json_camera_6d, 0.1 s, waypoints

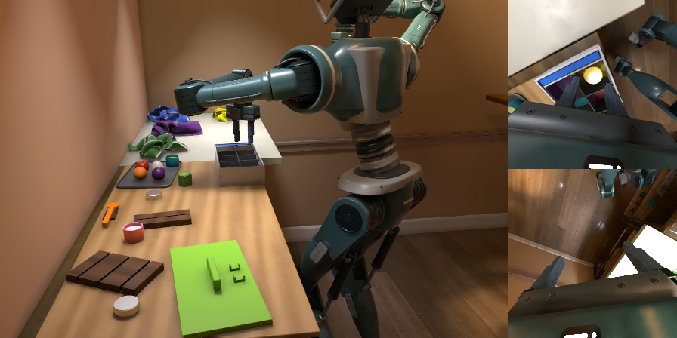R 340 -396 1686, 2 95 32, -72 24 -65, 110. L -35 -104 1545, 2 95 32, 85 15 -50, 45. Base. Camera 1332, -2 -95 -32
{"right": {"position": [0.340, -0.396, 1.686], "rotation": [0.688, 0.217, -0.692, -0.725, 0.236, -0.647], "gripper": 0.110}, "left": {"position": [-0.035, -0.104, 1.545], "rotation": [0.524, -0.286, 0.802, 0.851, 0.149, -0.503], "gripper": 0.045}, "base": [0.000, 0.000, 0.000]}

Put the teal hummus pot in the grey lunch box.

{"right": {"position": [0.340, -0.396, 1.686], "rotation": [0.688, 0.217, -0.692, -0.725, 0.236, -0.647], "gripper": 0.110}, "left": {"position": [-0.064, -0.125, 1.534], "rotation": [0.448, -0.293, 0.845, 0.894, 0.126, -0.430], "gripper": 0.045}, "base": [0.000, 0.000, 0.000]}
